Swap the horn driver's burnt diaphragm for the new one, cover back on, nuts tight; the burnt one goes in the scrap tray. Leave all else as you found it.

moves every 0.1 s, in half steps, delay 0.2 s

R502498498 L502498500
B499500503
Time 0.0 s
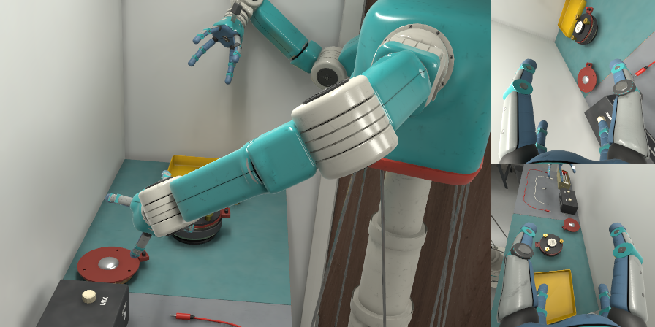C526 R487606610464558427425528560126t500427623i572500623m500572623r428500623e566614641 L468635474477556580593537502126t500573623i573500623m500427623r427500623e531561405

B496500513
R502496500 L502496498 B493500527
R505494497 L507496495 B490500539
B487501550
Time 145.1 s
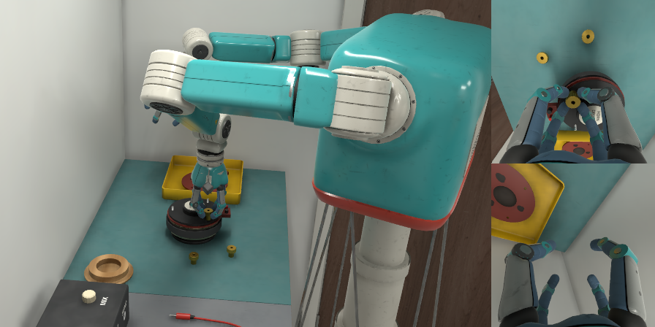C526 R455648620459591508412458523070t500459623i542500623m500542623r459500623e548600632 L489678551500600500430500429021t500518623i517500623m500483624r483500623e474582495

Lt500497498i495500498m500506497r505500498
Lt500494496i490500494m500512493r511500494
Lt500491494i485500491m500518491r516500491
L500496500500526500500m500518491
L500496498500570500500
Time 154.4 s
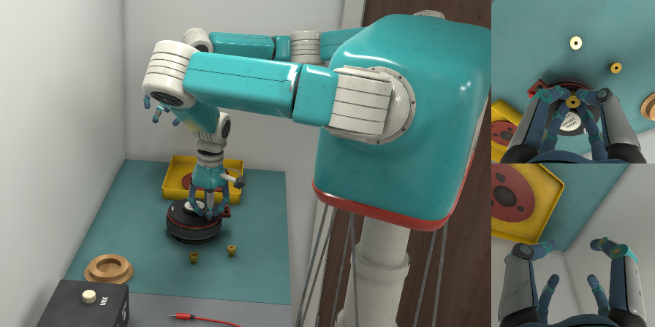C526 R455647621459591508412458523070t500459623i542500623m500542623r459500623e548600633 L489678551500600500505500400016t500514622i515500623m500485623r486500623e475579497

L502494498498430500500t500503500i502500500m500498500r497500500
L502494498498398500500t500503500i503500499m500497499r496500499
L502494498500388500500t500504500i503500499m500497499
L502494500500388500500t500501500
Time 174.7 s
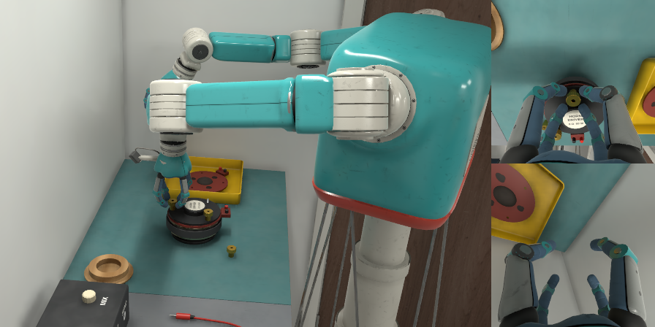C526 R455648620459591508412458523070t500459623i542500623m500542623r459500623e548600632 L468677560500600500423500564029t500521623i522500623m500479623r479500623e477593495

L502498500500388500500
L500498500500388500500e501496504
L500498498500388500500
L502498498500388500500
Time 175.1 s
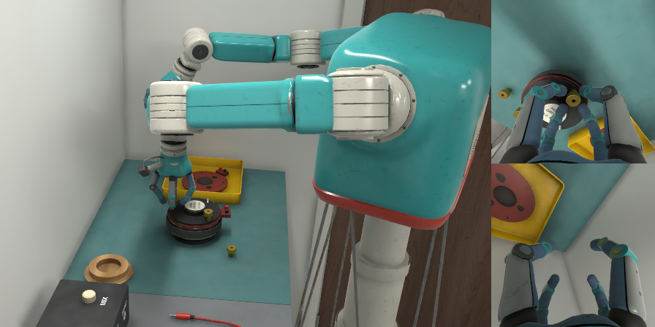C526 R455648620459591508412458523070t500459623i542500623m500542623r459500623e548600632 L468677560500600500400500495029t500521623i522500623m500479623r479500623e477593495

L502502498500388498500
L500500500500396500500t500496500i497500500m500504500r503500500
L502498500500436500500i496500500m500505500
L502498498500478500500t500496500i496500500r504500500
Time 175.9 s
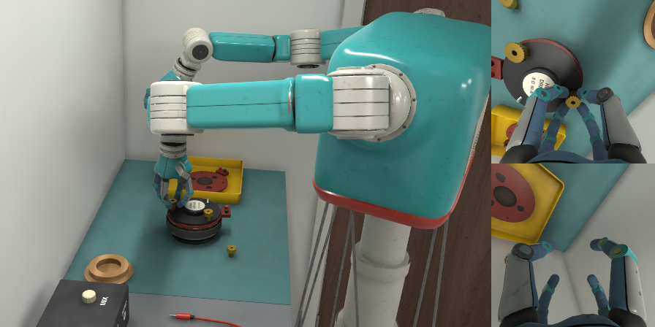C526 R455648620459591508412458523070t500459623i542500623m500542623r459500623e548600632 L468678560500600500463500407020t500516623i518500623m500483624r483500623e477593495

L502496500500508500500t500496498i496500498m500507497r504500498
L502498500500548500500t500493496i491500495m500513494r510500495
L502498500500590500500t500490495i488500493m500516492r514500493
L502496498500608500500t500492496i491500495m500512494r511500495
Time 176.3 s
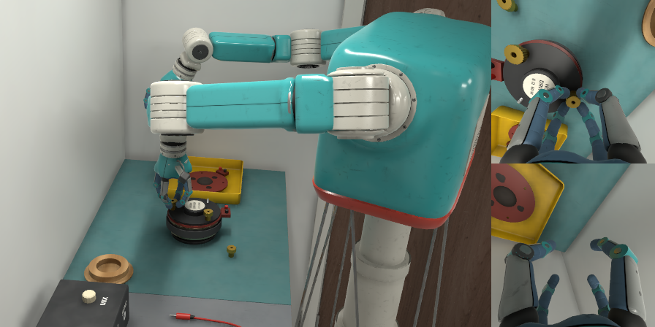C526 R455648620459591508412458523070t500459623i542500623m500542623r459500623e548600632 L468678560500600500456500410019t500516623i516500623m500484624r483500623e477593495

L502496498502612502500m500511495
L502496498502612502500
L502496498500612500500t500492496
L502496500500612500500i491500496m500512494r511500495
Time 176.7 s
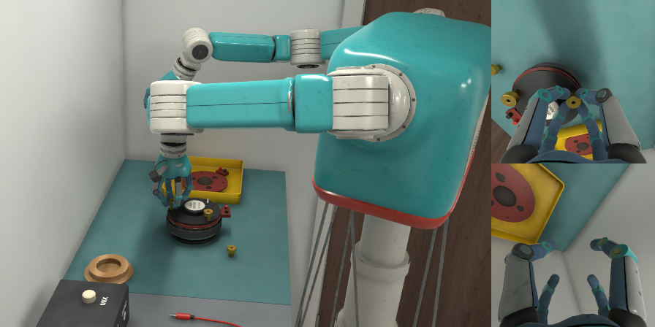C526 R455648620459591508412458523070t500459623i542500623m500542623r459500623e548600632 L468678560500600500405500470017t500515623i515500622m500485623r484500623e477593495

L502496500502612500500t500491496
L502496498502612500500i490500495m500513494
L502496498500612502500i489500495r511500495
L502496498500612502500
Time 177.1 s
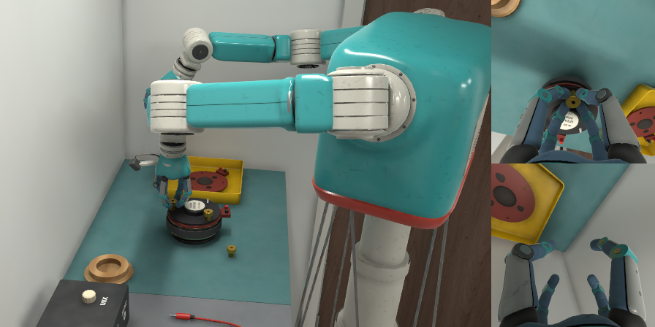C526 R455648620459591508412458523070t500459623i542500623m500542623r459500623e548600632 L468678560500600500414500552017t500515623i515500623m500485623r485500623e477593495

L502496498502612500500t500490495r512500494
L502496498502612500500i488500494
L502496498500612500500m499514493
L502496498500612500500t500489495i487501494r513501494
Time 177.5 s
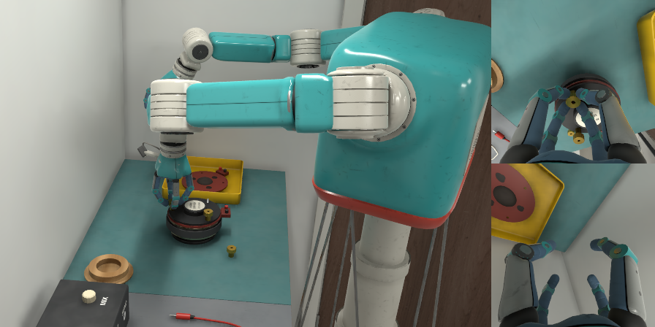C526 R455648620459591508412458523070t500459623i542500623m500542623r459500623e548600632 L468678560500600500483500599017t500515623i515500623m500485623r485500623e477593496

L502496498502612500500i487501493m499515492r513501493
L502496498502612500500
L502496498500612502500i487501493r513501493
L502496498500612502500
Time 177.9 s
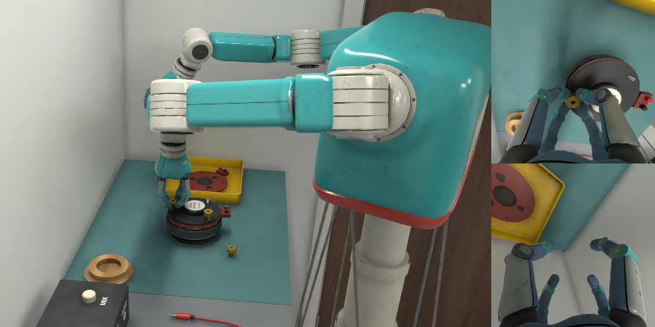C526 R455648620459591508412458523070t500459623i542500623m500542623r459500623e548600632 L468678560500600500563500578017t500515623i515500623m500485623r485500622e477593496

L502496498502612500500
L502496498502612500500
L502496498500612500500
L502496498500612500500
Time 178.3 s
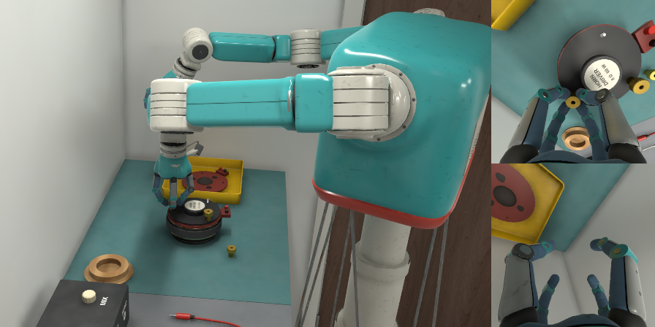C526 R455648620459591508412458523070t500459623i542500623m500542623r459500623e548600632 L468678560500600500600500503017t500515623i515500623m500485623r485500622e477593496

L502496498500612500500
L502496498502612502500
L502496498502604502500t500492496i490501495m500512495r510501495
L502496498500564500500t500497499i497500499m500504499r504500499
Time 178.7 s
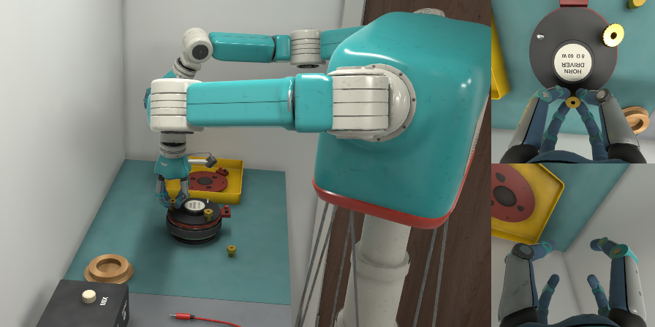C526 R455648620459591508412458523070t500459623i542500623m500542623r459500623e548600632 L468678560500600500568500427017t500515623i515500622m500485623r485500622e477593496

L502496498500512500500t500501500i501500500m500499500r499500500
L502496498500454500500t500502500i502500500m500498500r498500500
L500494498500410500500t500503499i503500499m500497499r497500499
L500494500498392500500t500504500i504500500m500496500r496500500
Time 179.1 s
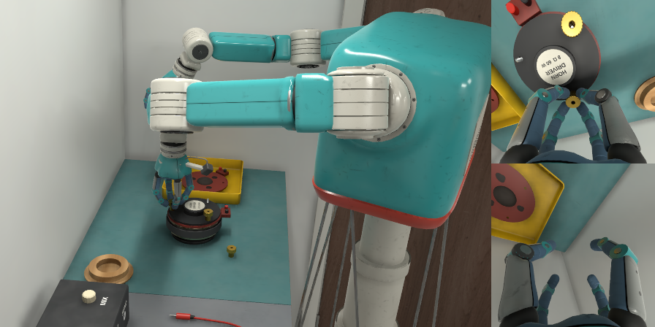C526 R455648620459591508412458523070t500459623i542500623m500542623r459500623e548600632 L468678560500600500538500407019t500515624i516500623m500484624r484500623e477592496

L502494500498390500500t500505500i505500500m500496499r495500500
L502494500500388500500m500497500r497500501
L502496498500388500500i502500501
L502498498500388500500
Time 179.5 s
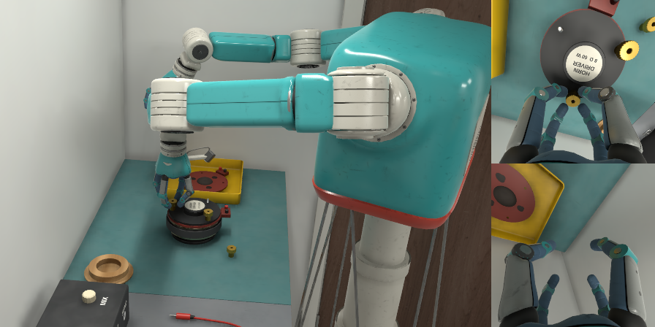C526 R455648620459591508412458523070t500459623i542500623m500542623r459500623e548600632 L468677560500600499595500468027t500520623i520500623m500480623r480500623e477592496

L502498498500390500500e500496502
L500496498500388500500
L500496500500388500500
L502498498500388500500
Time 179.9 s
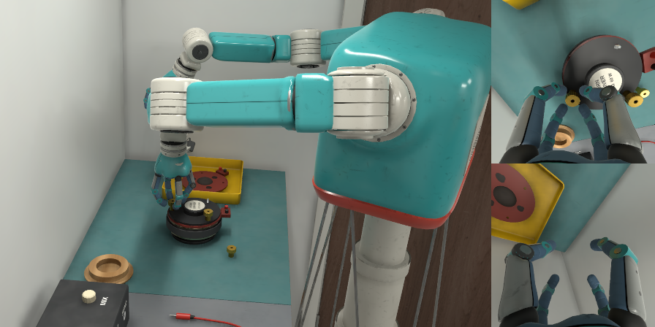C526 R455648620459591508412458523070t500459623i542500623m500542623r459500623e548600632 L468677560500600500586500550030t500522623i522500624m500479623r479500623e477592496

L502498498500388500500
L502496498500388500500
L502496500500388500500
L502498500500388500500
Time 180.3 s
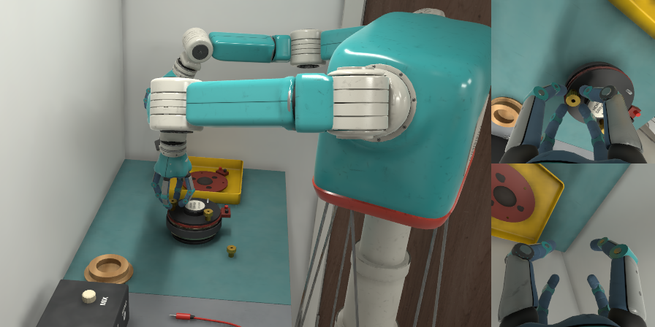C526 R455648620459591508412458523070t500459623i542500623m500542623r459500623e548600632 L468677560500600500519500598030t500522623i522500624m500479623r479500623e477592496

L502498498500388500500
L502496498500388500500
L500496498500388498500
L500498500500388498500
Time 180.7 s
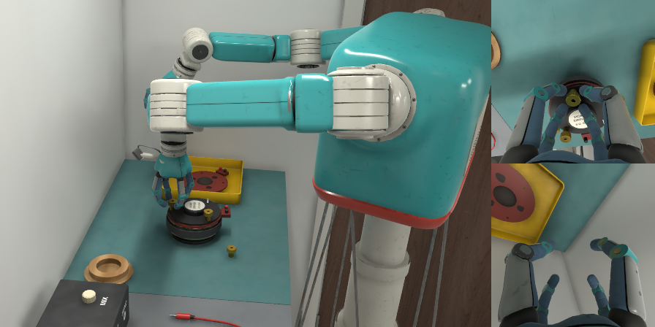C526 R455648620459591508412458523070t500459623i542500623m500542623r459500623e548600632 L468677560500600500447500585030t500522623i522500624m500479623r479500623e477593495

L502498500498388500500
L502496498498390500500e501494506
L502496498500388500500
L502498500500388500500
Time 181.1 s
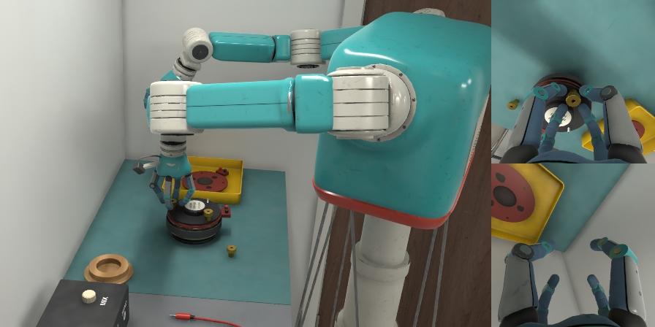C526 R455648620459591508412458523070t500459623i542500623m500542623r459500623e548600632 L468677560500600500400500505030t500522623i522500624m500479623r479500623e477593495

L502500498500388500500
L502500498500388500500
L500500500500394500500t500496500i495500500m500504500r504500500
L500500500500434500500t500495500i494500500m500505500r505500500
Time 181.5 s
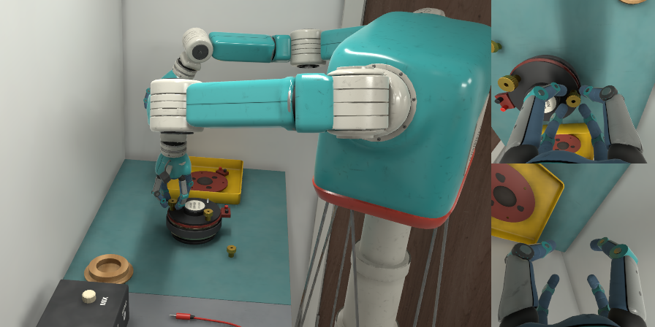C526 R455648620459591508412458523070t500459623i542500623m500542623r459500623e548600632 L468677560500600500430500429030t500522623i522500624m500479623r479500623e477593495

L502498498t500495500i494500500m500505500r505500500
Lt500495500i494500500m500506500r506500500
L500496498500500500500t500495500i494500500m500505500r506500500
Lt500499499i497500499m500502499r502500499
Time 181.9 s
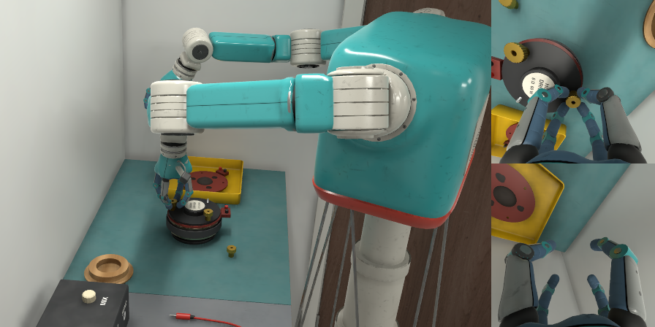C526 R455648620459591508412458523070t500459623i542500623m500542623r459500623e548600632 L468678560500600500463500407021t500517623i517500624m500483623r483500623e477593495

Lt500496497i492500495m500507496r507500496
L502498500500508500500t500492495i486500492m500513493r513500493
L502498500500548500500t500486492i479500487m500520488r520500488
L502496498500590500500t500489495i482500491m500517491r517500491
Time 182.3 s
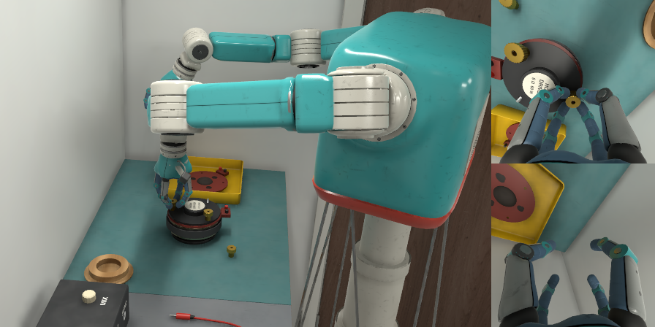C526 R455648620459591508412458523070t500459623i542500623m500542623r459500623e548600632 L468678560500600500462500407018t500516623i515500624m500484623r484500623e477593495

L502496498500608500500t500489495i482500490r517500491
L502496498500612500500i483500491
L502496498502612500500
L502496498502612500500
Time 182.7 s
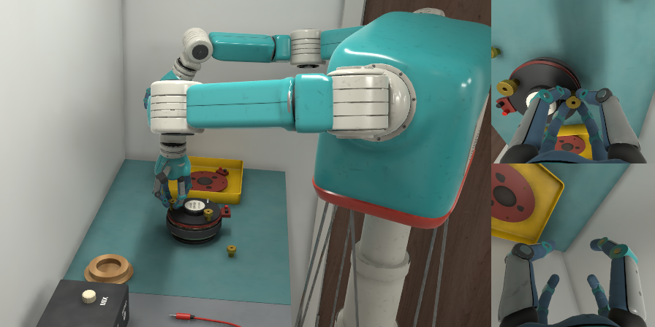C526 R455648620459591508412458523070t500459623i542500623m500542623r459500623e548599632 L468678560500600500413500451016t500515623i514500623m500485623r485500623e477593496

L502496498502612502500t500489494i482500490m500517491r517500490
L502496500500612502500
L502496500500612500500t500488493i481500489m500518490r518500489
L502496498502612500500
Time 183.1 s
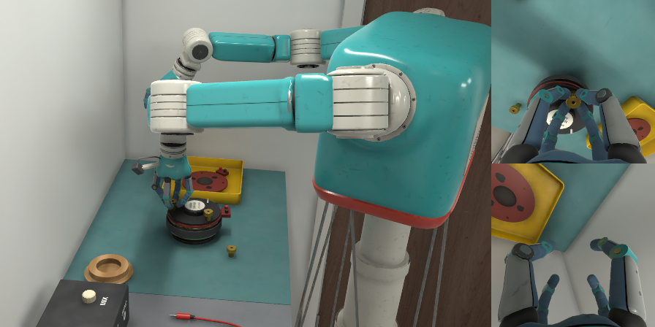C526 R455648620459591508412458523070t500459623i542500623m500542623r459500623e548599632 L468678560500600500406500533016t500515623i514500623m500485623r485500623e477593495

L502496498502612500500r518500490
L502496498500614500500t500488494
L502496498500612502500
L502496498502612500500
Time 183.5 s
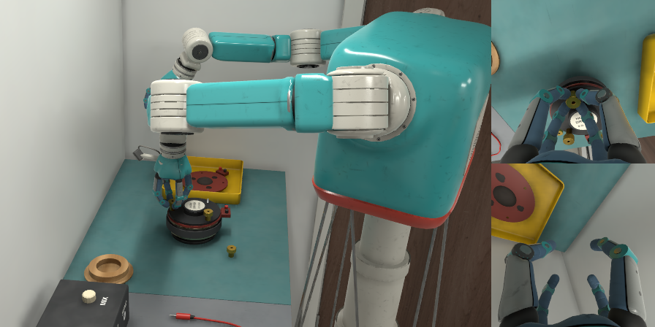C526 R455648620459591508412458523070t500459623i542500623m500542623r459500623e548599632 L468678560500600500453500588016t500515622i514500623m500485623r485500623e477593496

L502496498502612500500
L502496498500612500500
L502496498500612500500
L502496498502612500500t500487493i480500488m500519489r519500489
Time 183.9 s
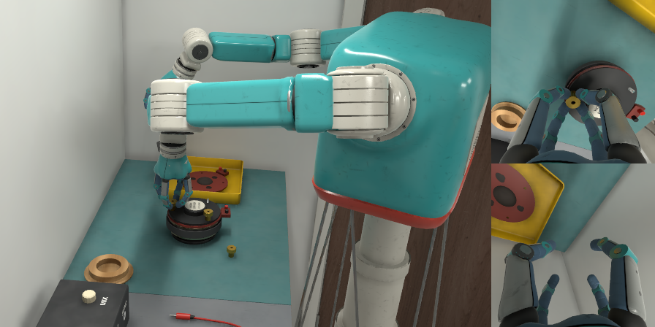C526 R455648620459591508412458523070t500459623i542500623m500542623r459500623e548599632 L468678560500600500545500589016t500515623i514500623m500485623r485500623e477593496

L502496498502612500500
L502496498500614502500
L502496498500612502500
L502496498500612500500
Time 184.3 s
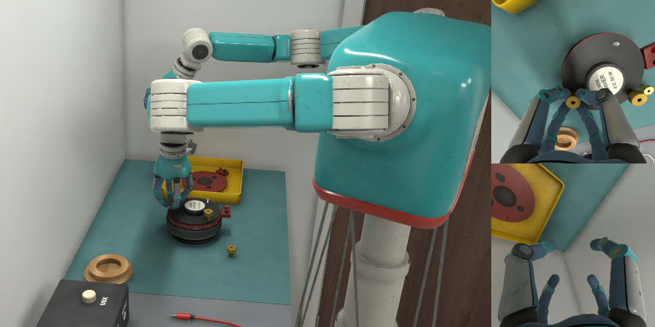C526 R455648620459591508412458523070t500459623i542500623m500542623r459500623e548599632 L468678560500600500597500525016t500515622i514500623m500485623r485500622e477593496

L502496498500612500500
L502496498502612500500
L502496498502612500500
L502496498500604500500t500490495i484500491m500515492r515500492
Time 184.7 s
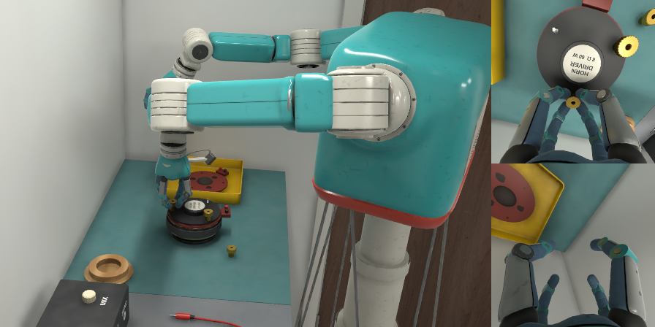C526 R455648620459591508412458523070t500459623i542500623m500542623r459500623e548599632 L468678560500600500582500443016t500515622i514500623m500485623r485500623e477593496

L502496498500564500500t500497499i494500498m500505498r505500498
L502494498500514500500t500501500i501500500m500499500r499500500
L500494498500456500500t500502500i502500500m500498500r498500500
L500494498500410500500t500503500i503500500m500497500r497500500
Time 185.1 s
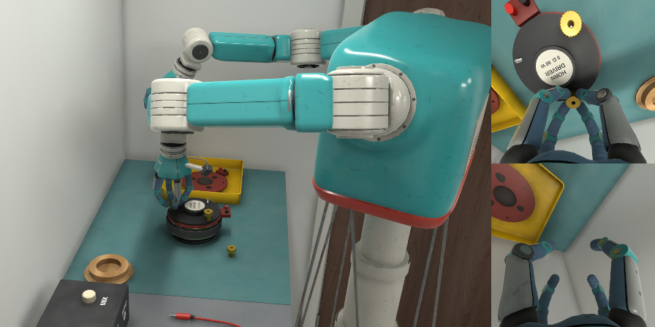C526 R455648621459591508412458523070t500459623i542500623m500542623r459500623e548599632 L468678560500600500536500407017t500515623i515500623m500485623r484500623e477593496

L502494498500392500500t500504499i504500499m500497499r496500499
L502492500498388500500t500503500m500497500r497500500
L500494500498388500500i504500500
L502496500500388500500t500502500m500498500r498500500
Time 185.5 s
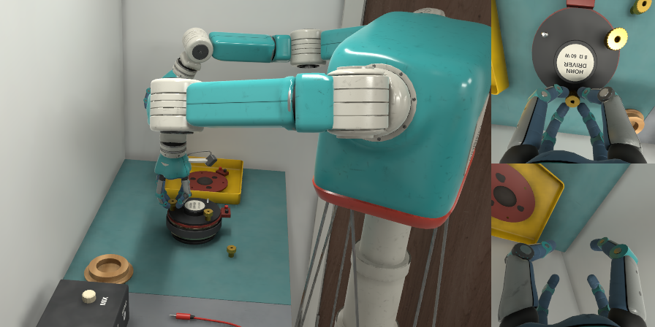C526 R455648620459591508412458523070t500459623i542500623m500542623r459500623e548599632 L468678560500600500580500440023t500518623i518500623m500482623r482500623e477592495

L502498498500388500500t500501500
L502498498500388500500t500501500m500499500r499500500
L500498498500386500500e499494504
L502496498500388500500
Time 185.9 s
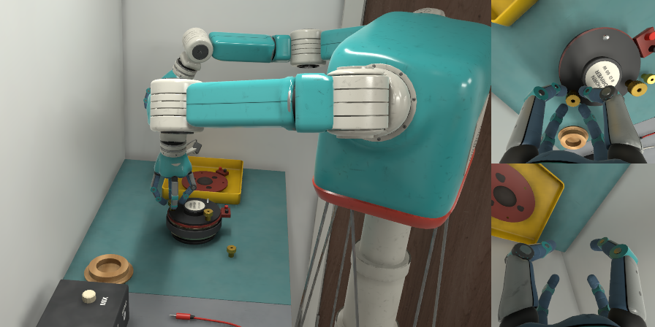C526 R455648620459591508412458523070t500459623i542500623m500542623r459500623e548599632 L468677560500600500595500531028t500521623i521500623m500479623r479500623e477593496

L502496500500388500500
L500498498500390500500
L502498498500388500500
L502496498500388498500
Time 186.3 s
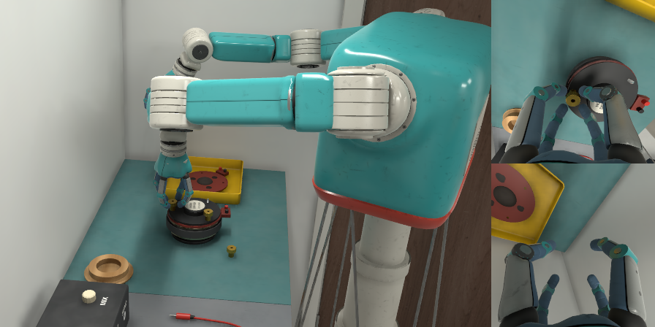C526 R455648620459591508412458523070t500459623i542500623m500542623r459500623e548600632 L468677560500600500539500592029t500521623i521500623m500479623r479500623e477592496

L502496500500388498500
L502498498498388500500
L502498498498388500500
L502498500500388500500
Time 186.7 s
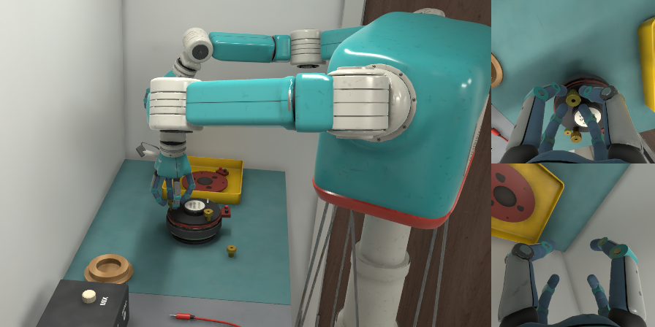C526 R455648620459591508412458523070t500459623i542500623m500542623r459500623e548600632 L468677560500600500457500590029t500521623i521500623m500479623r479500623e477592495

L500496500500388500500
L502496498500388500500
L502496498500388500500
L502498498500388498500
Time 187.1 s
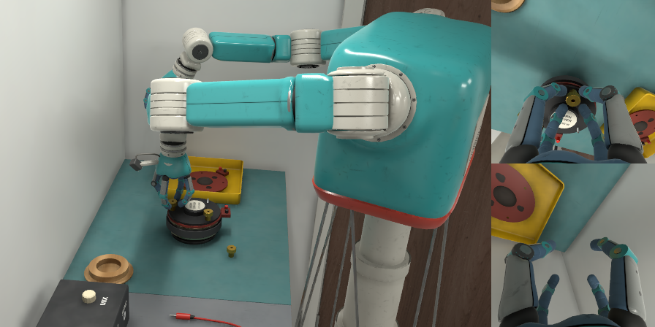C526 R455648620459591508412458523070t500459623i542500623m500542623r459500623e548600632 L468677560500600500404500527029t500521623i521500623m500479623r479500623e477592496

L502498500498388498500
L500500500498388500500
L502500500500388500500
L502500498500396500500t500497501i496500500m500503501r503500501
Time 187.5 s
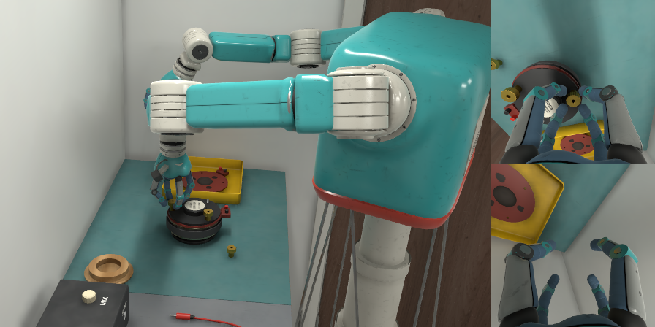C526 R455648620459591508412458523070t500459623i542500623m500542623r459500623e548600632 L468677560500600500416500445029t500521623i521500623m500479623r479500623e477593495

L500500498500436500500t500496501i495500500m500504501r504500501
L500498498500478500500t500496500i495500500m500505500r504500500
Lt500494500i494500500m500506500r506500500
Lt500494500i494500500m500506500r506500500
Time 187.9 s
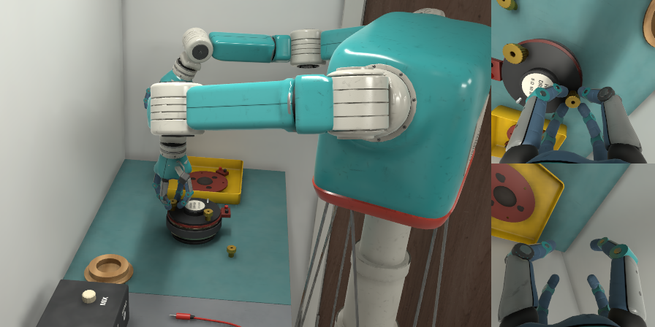C526 R455648620459591508412458523070t500459623i542500623m500542623r459500623e548600632 L468678560500600500463500407024t500518624i518500623m500481624r481500624e477594495

Lt500497500i499500500m500501500r506500500
Lt500496498i493500497m500508496r506500497
L502498500500508500500t500490494i484500491m500517490r515500491
L502498500500548500500t500485491i477500486m500524486r521500486
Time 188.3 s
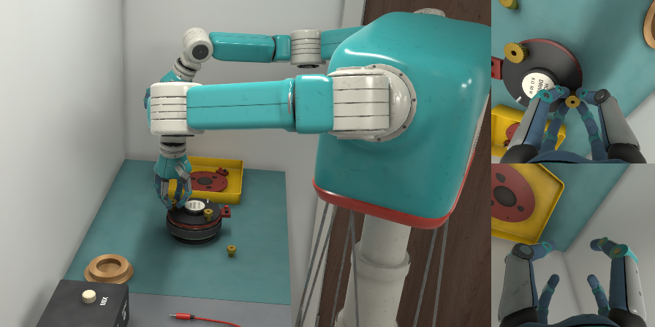C526 R455648620459591508412458523070t500459623i542500623m500542623r459500623e548600632 L468678560500600500463500407019t500515624i517500624m500483625r484500625e477594495

L502498498500590500500t500488493i481500489m500519489r517500490
L504496499500608502500m500518490r516500491
L504496499502612502500i482500490
L502496498502614500500t500488493m500519489r518500490
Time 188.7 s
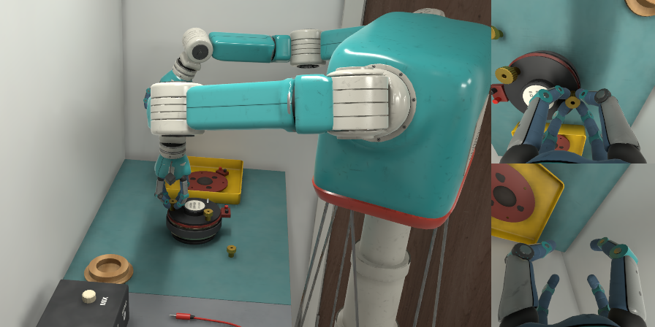C526 R455648620459591508412458523070t500459623i542500623m500542623r459500623e548600632 L468678560500600500426500433016t500514623i515500623m500485623r485500623e477594495

L502496498500612500500t500486492i479500488m500521488r520500488
L502496498500610502500t500485491i478500487m500522487r521500487
L502496498500612500500t500484490i476500485m500524485r523500485
L502496498500614500500r523500486
